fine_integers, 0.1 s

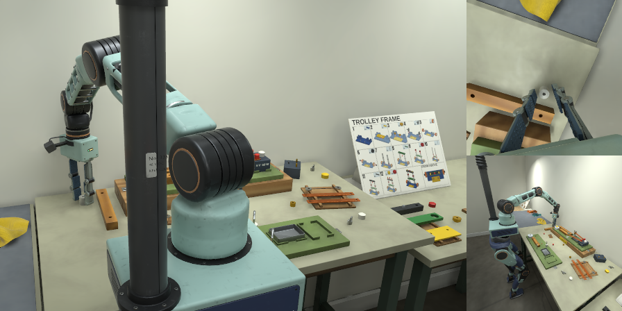R 668 141 29, 0 0 -100, 85 53 0, 40. Base. Camera -619 267 627, 85 -40 -35, -41 -91 4
66814,14095,2876,-15201,-27481,9,4046,0,0,0

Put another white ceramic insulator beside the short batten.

66805,14086,2888,-15203,-27470,-10,1345,-18,-5,0
